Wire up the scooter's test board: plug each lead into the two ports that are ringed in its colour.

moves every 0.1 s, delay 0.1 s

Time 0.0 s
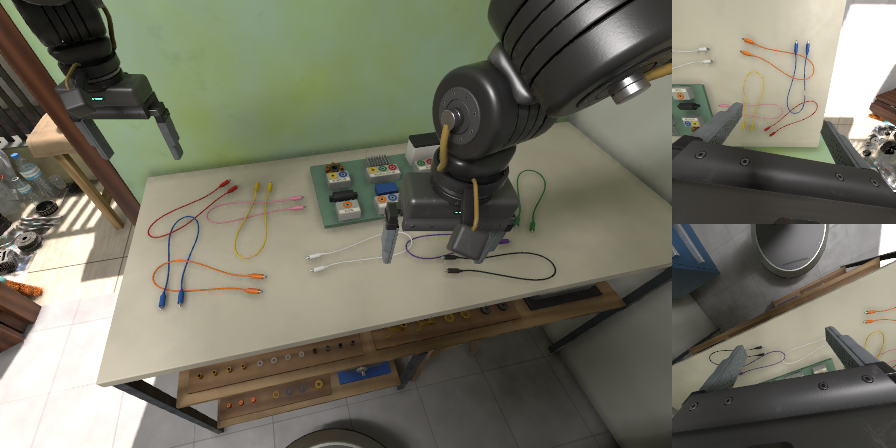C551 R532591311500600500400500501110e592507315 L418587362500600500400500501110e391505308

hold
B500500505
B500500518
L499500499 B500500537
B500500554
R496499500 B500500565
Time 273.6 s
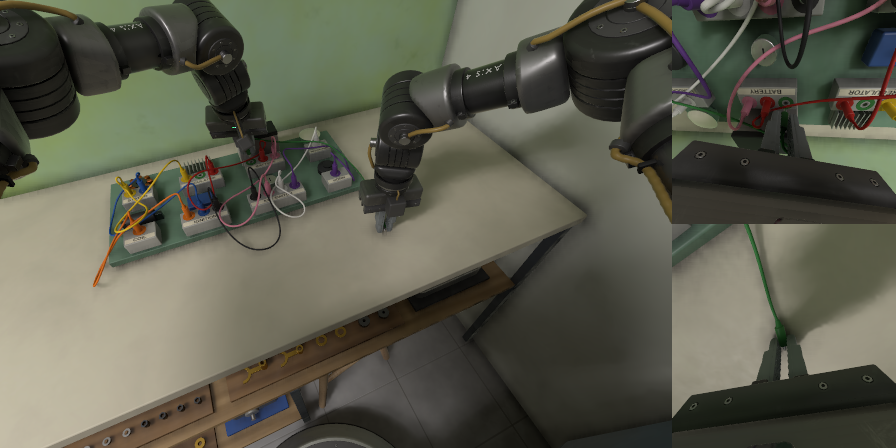C550 R527635360500600500598500518011e569532330 L450614403495594534401500486011e419537331

hold
hold
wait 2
L503500493
L506500486
L506500487
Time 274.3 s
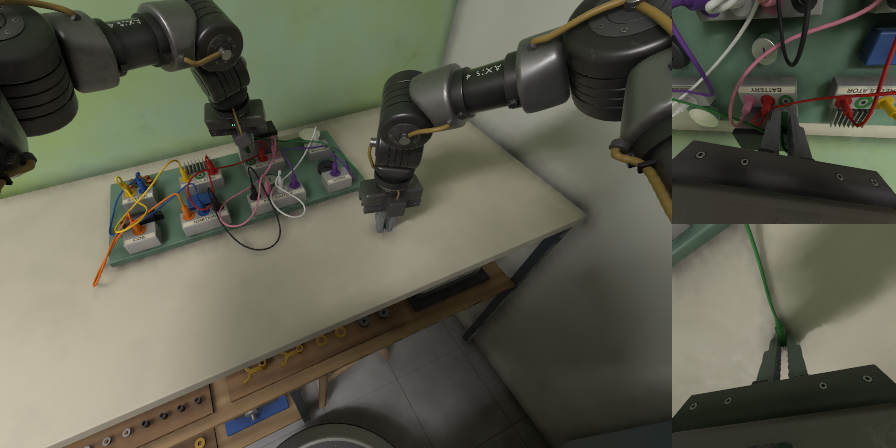C551 R527635360500600500598500518011e569532329 L451614402495594534401500486011e419536331

L503500493
hold
hold
hold
L500506500501500500500
L501512499
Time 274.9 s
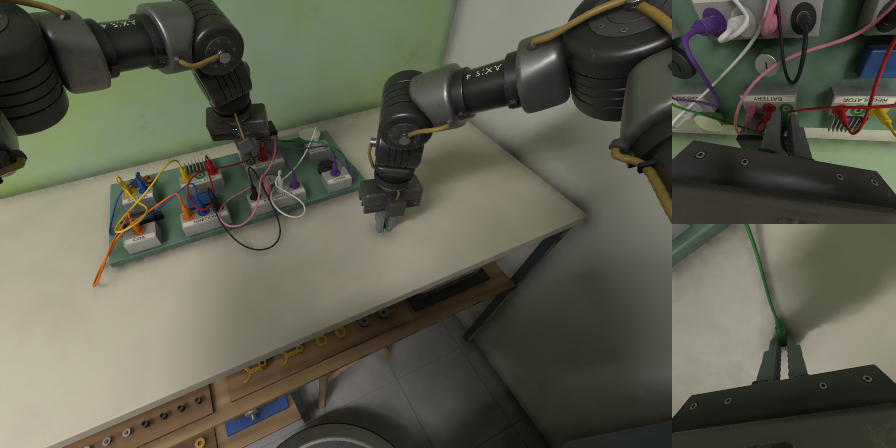C551 R527635360500600500598500518011e569532329 L452614399495594534401500486011e417536330

L500515499
L500512501
L499508504
L498504506
L497501508
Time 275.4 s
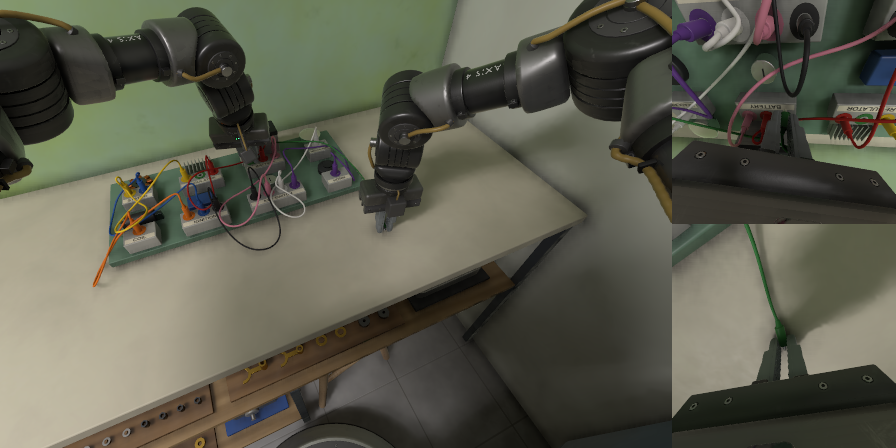C551 R527635360500600500598500518011e569532329 L452619399495594534401500486011e417539331

L496500508
L496500508
L497500507
L498500505
L499500503
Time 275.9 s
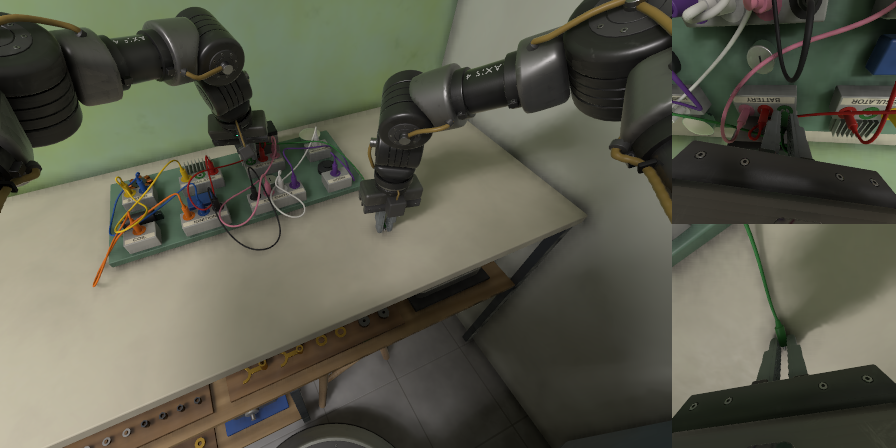C551 R527635360500600500598500518011e569532329 L451619402495594534401500486011e419540331

hold
hold
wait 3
L500502500
L500504500
L500508500
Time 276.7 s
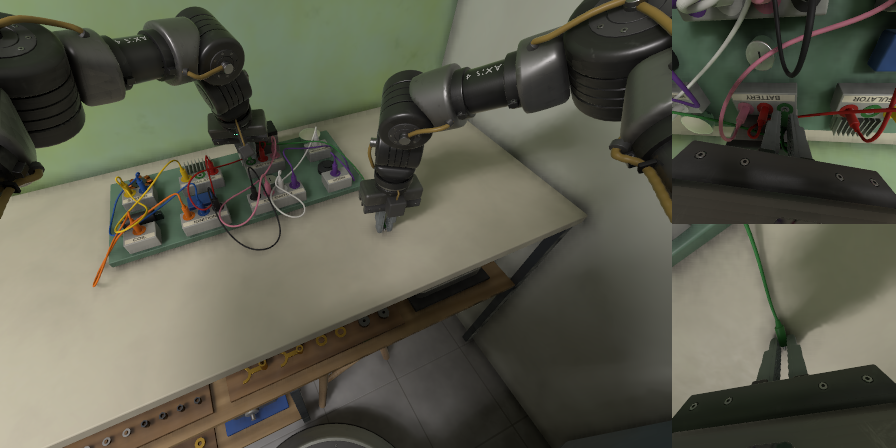C550 R527635360500600500598500518011e569532329 L450619403495594535401500486011e419540331

L500511499
L500515498
L501518497
L500517498
L500514499
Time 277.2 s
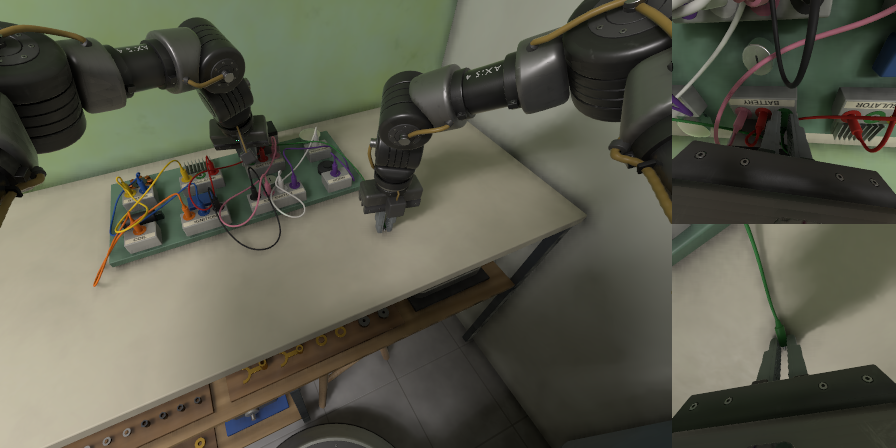C550 R527635360500600500598500518011e569532330 L450622404495593537401500485011e418542332

L500514500
L500513501
L500510501
L500506500
L500505500
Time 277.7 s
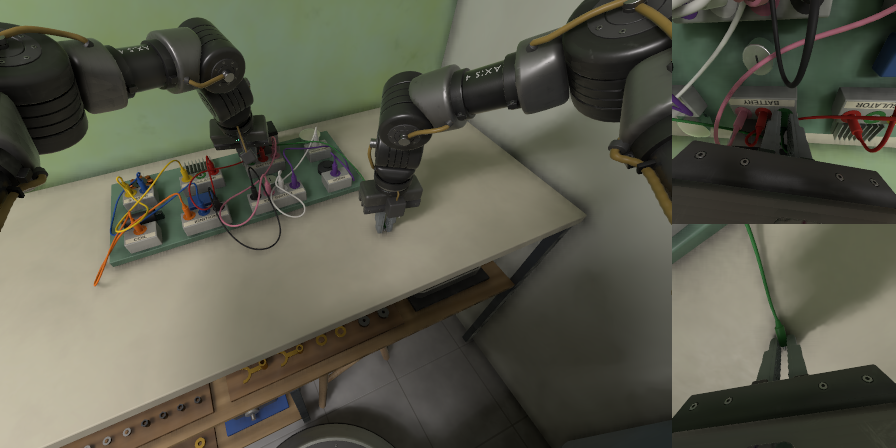C550 R527635360500600500598500518011e569532330 L450622404495593536401500485011e418543332

hold
hold
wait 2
R500494501 L500502500499500500510
R500485501 L500500500499500500508
R497469501501499501500
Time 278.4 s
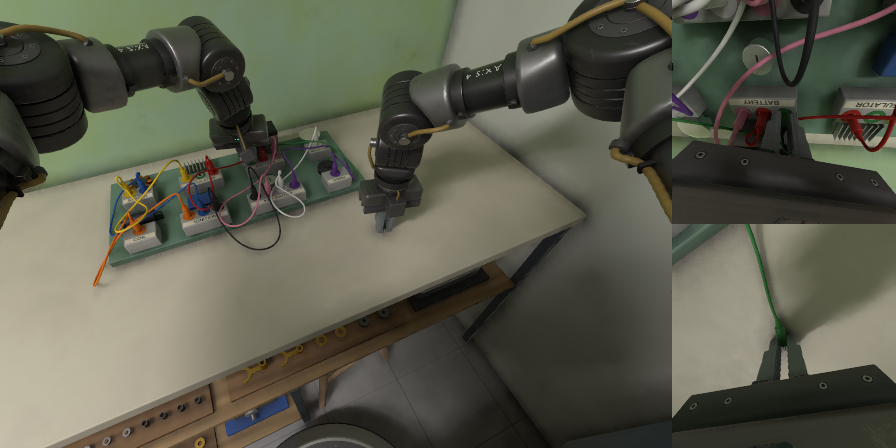C550 R527635360500600500598500518011e569532329 L450622403495593535401500485013e418542332

R492457501503498504500 L500496499
R483454502509493511500 L501491496e498491498
R476461503515488519500 L501482493
R470470504520485524500 L502467488
R467475504523484526500 L504455482499502500518
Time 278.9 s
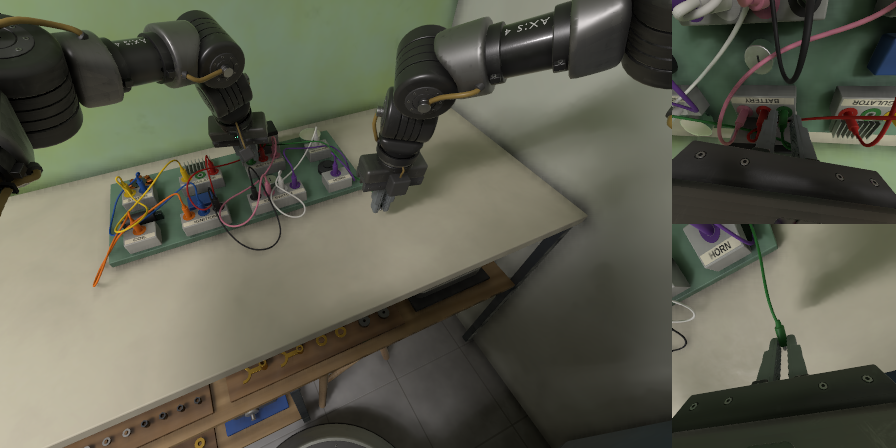C551 R522618361488599510596509527011e578521325 L451619402495594535401500486019e418540331

R464479505526484526500 L507454476497513501500
R463481505528485525500e540524496 L508463473494525502500
R462484506530486525500e534535499 L509473472493536502500e484475489
R463485507531487524500 L511480473493541502500e484479489
R463487507532489523500 L512484473494545501500e484483490
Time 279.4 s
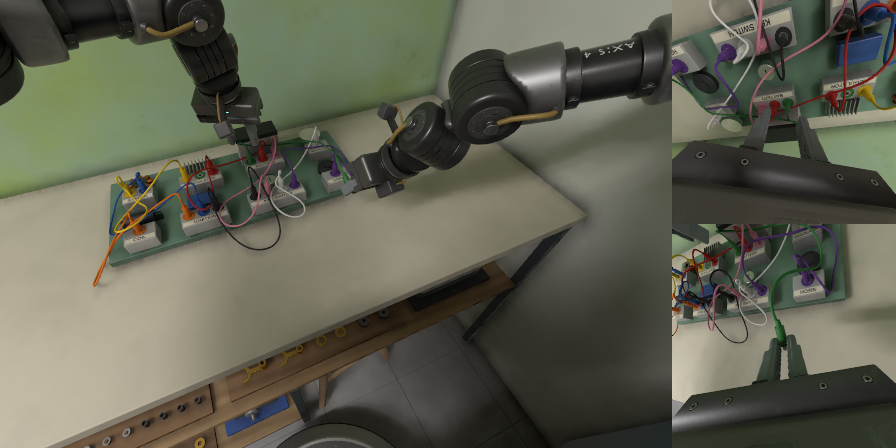C550 R505608363446575538578526557011e597528323 L453601392502595530401498512037e411527327

R463488507533491522500 L513486473495546500500e486487491
R463490508534493521500 L513488474496546499500e486490491
R463492510533494520500 L513489475498545497500e488491492
R466494511531497518500 L514491476500545496500e488493493
R471496510527498515500 L515493477502545495500e489495494
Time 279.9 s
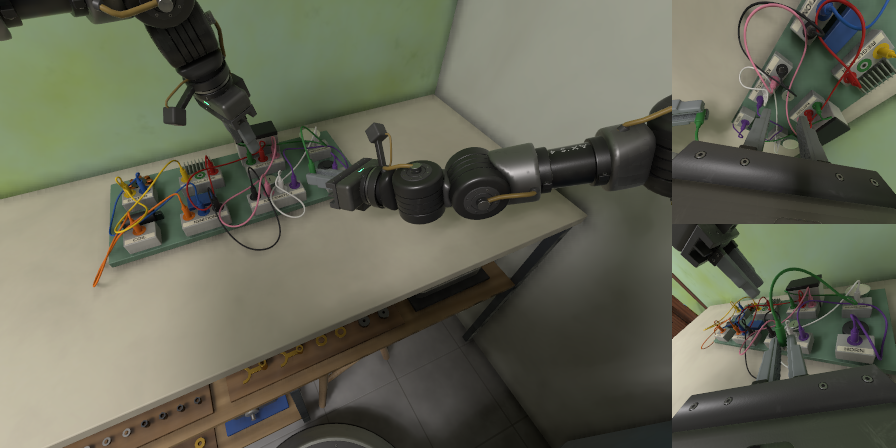C551 R488602367422528555560513579011e602558324 L459594379519597516433500575037e404520322

R478497508519500511500 L516496479502541494500e492498496
R484498507511500506500 L516498482503535494500
R490500504 L516500488502524496500
R496501502501500501500 L514502493502513498500
R499501500 L509503496500505499500
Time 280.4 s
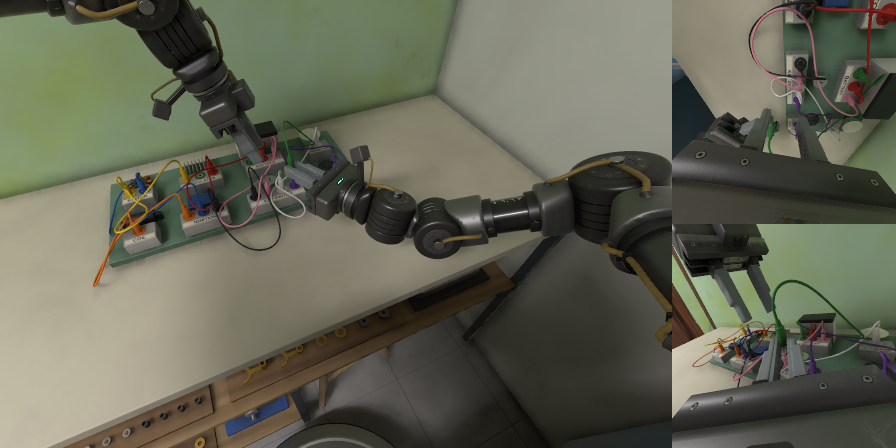C551 R478601371419500558558500581011e593577324 L466593370533594504488500599037e401519321

hold
hold
hold
hold
hold
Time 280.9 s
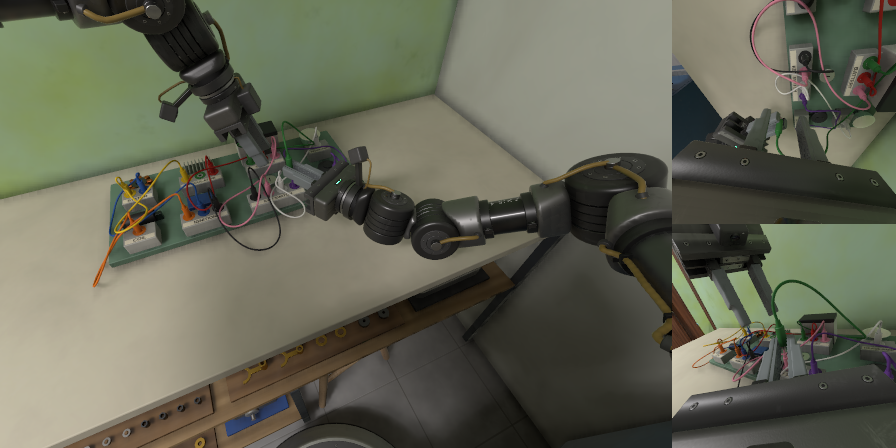C551 R478601371419500558558500581011e592577324 L468593369534594502493500600037e402520321

L504500504500508501492
L508501507500518501500
L513502509500532502500
L515504507500541501500
R501500500 L517505503500543500500
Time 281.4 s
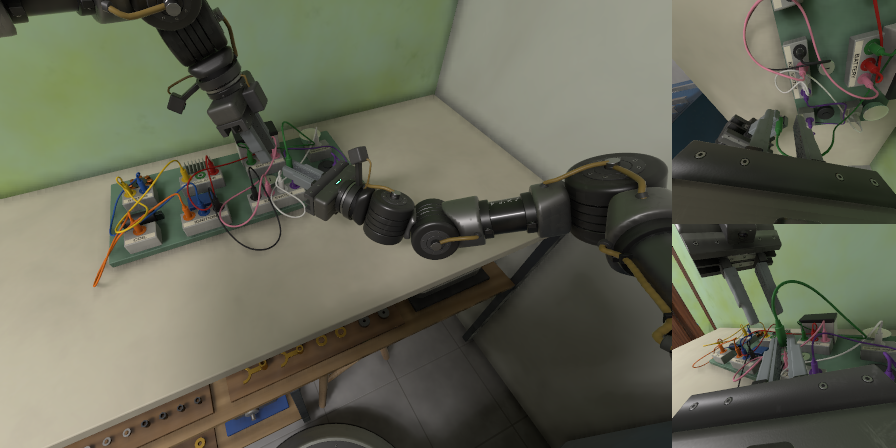C551 R478601371419500558558500581011e593577325 L471594371533594496512500599029e410519323

L518506498500537499500
L516506494500524499500
L512506493500511499496
L506504495
hold
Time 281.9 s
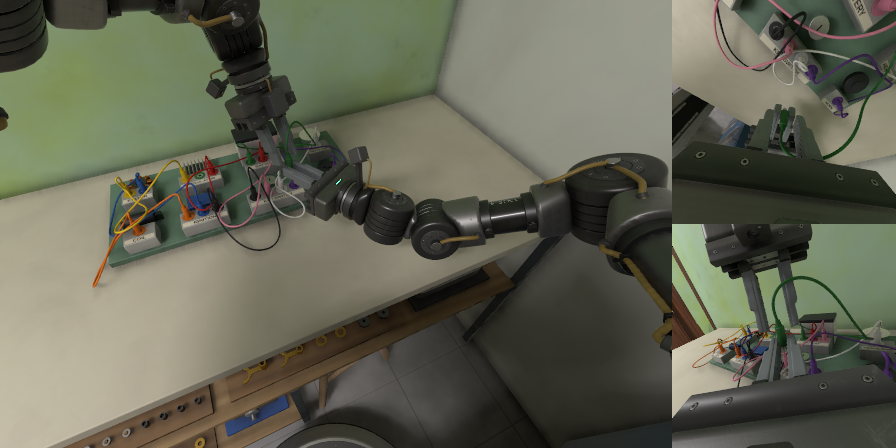C551 R478601371419500558558500581011e592577324 L478596370527594480558501581029e428518326

hold
L501500500500500500475
hold
hold
hold
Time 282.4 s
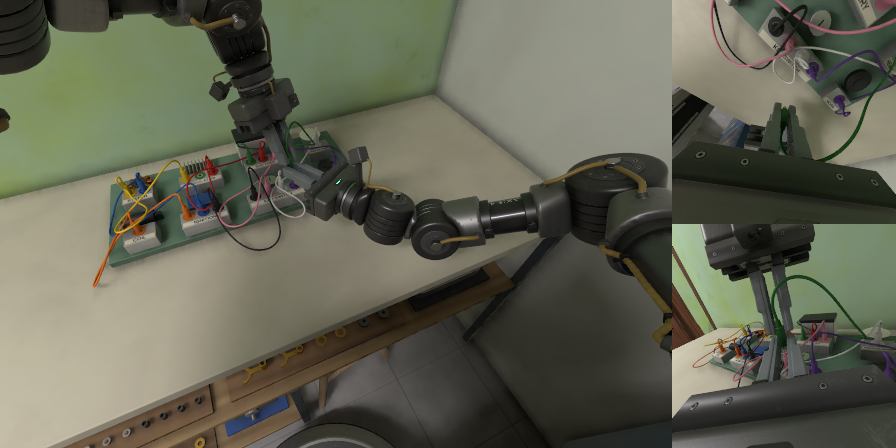C551 R478601371419500558558500581011e592577324 L479597370528594480558500581011e428518326

hold
hold
R500500500500500500514
hold
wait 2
R503500498500500500519 L496500502
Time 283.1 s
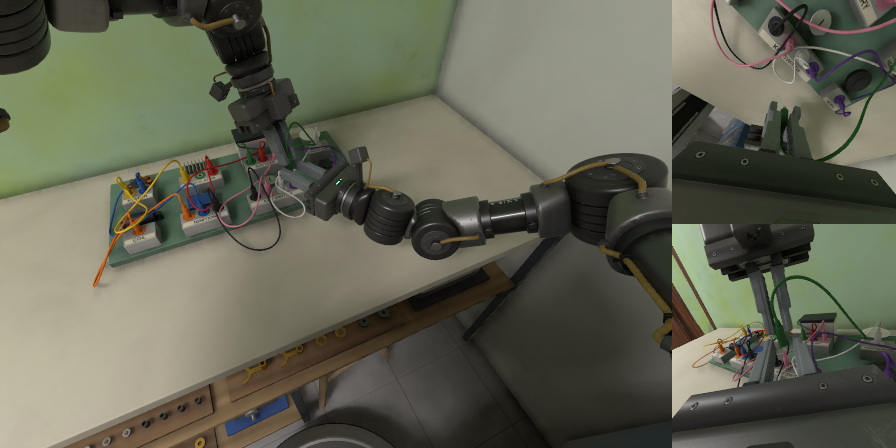C551 R478601371419500558558500581025e592577324 L479597370528594480558500581010e428518326

R508500494 L489500505
R519500487 L478500510500495501500
R531500478 L466501515501487502500
R542497474 L457502518501479503500e470501496
R550493474 L451503518501473503500
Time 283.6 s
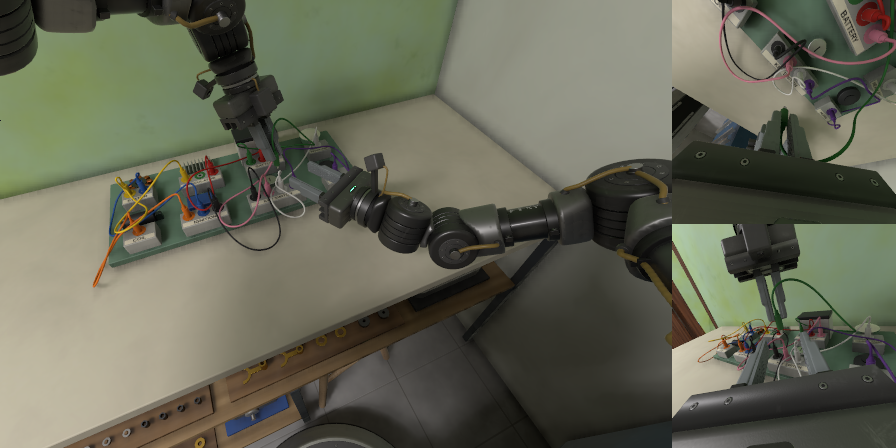C551 R486601365419500558558500581044e599577322 L470597374528594483550501586010e425519326

R554488479e552485476 L450503518501470502500
R556486482e552481473 L449504518501469501500
R556483485e551479469 L450506517501469500500
R556483486e552477464 L451508517501469500500
R557481488e550475460 L451511517501469499500
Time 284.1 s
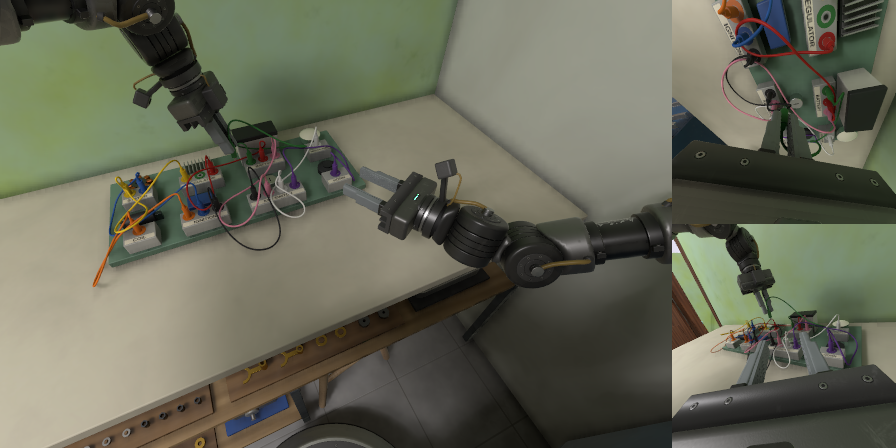C551 R511595356419500559559500581044e622571310 L447599383531595498504500600010e407522324

R557481488e547475456 L451513516501469498500
R554482489e543478454 L454519515501473497500
R549484490e536482455 L459523514501479498500
R538487493e527486463 L470525510501488499500
R527490496e517490474 L482521507501494500500
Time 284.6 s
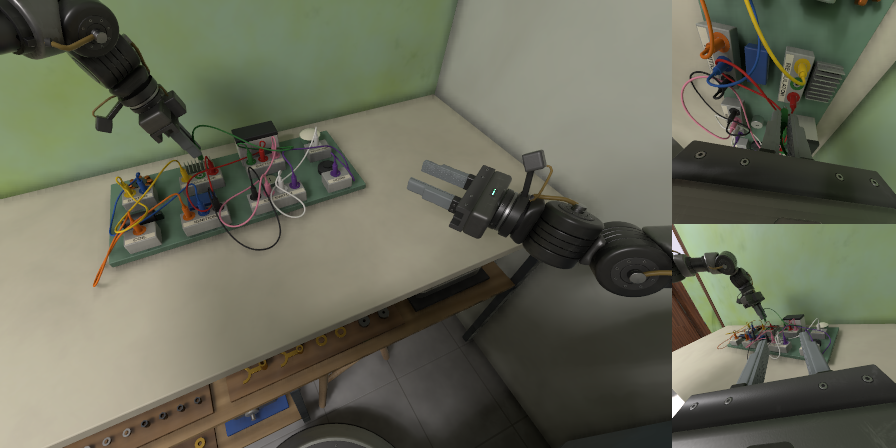C550 R534588351419500558558500581044e643561290 L428606390532594512465500594010e392530320

R516495498e508494486 L493515503
R507498499
hold
hold
hold
hold
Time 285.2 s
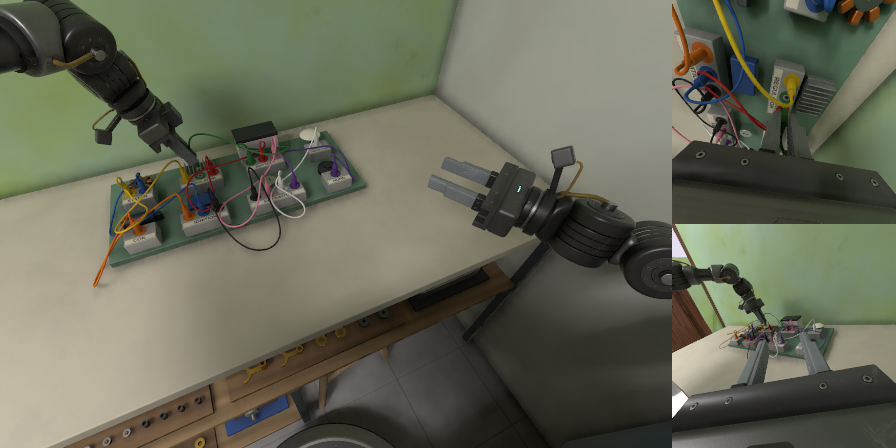C551 R541586350419500558558500581044e648558283 L423613391531594514460499592010e390534320

L499505499
L498510499
L498512499
L499510500
L500509500
L500509500
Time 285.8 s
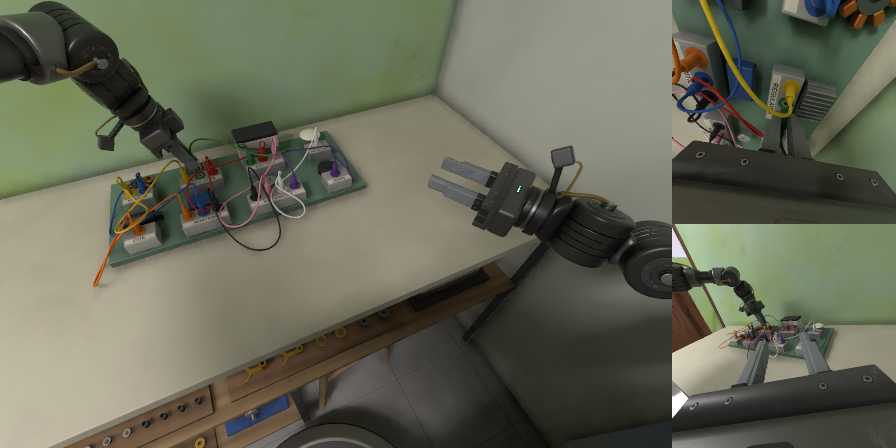C551 R541586350419500558558500581044e648558283 L422616391531594514460499592010e389537320

L499509500
L498510499
L497515498499500500500
L497518498
L498516498
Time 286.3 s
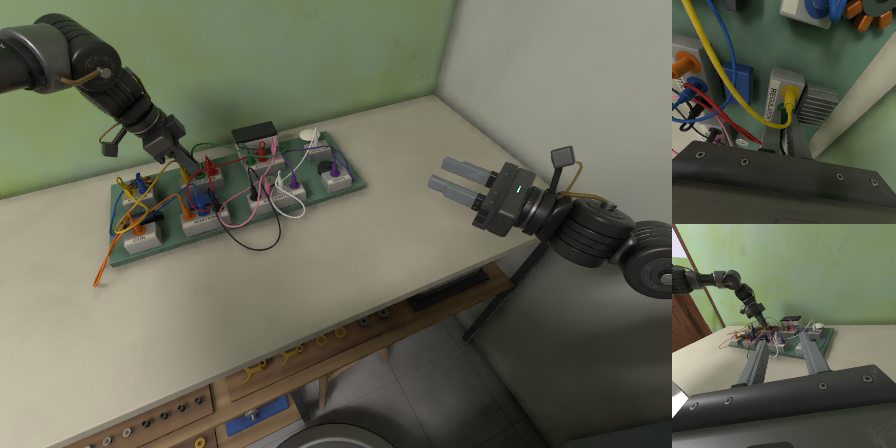C550 R541586350419500558558500581044e647558283 L422619392532594515460499592011e388539321

L499513498
L500513499
L501512499
L501508499
L500504499
